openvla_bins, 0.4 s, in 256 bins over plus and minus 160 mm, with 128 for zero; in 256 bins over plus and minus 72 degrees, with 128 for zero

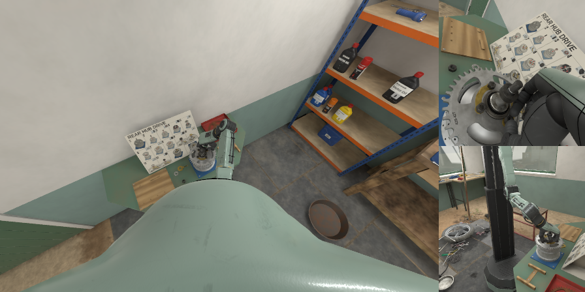R -81 20 986, 0 53 85, -99 -14 9, 0, tips 22 42 129, 25 70 131, 8 52 89, -13 48 79. Base. Head -3 58. Camera 992, 0 -53 -85

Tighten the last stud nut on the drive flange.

129 129 128 128 150 163 1 128 133 125 128 124 125 128 128 125 128 128 125 128 128 128 128 128
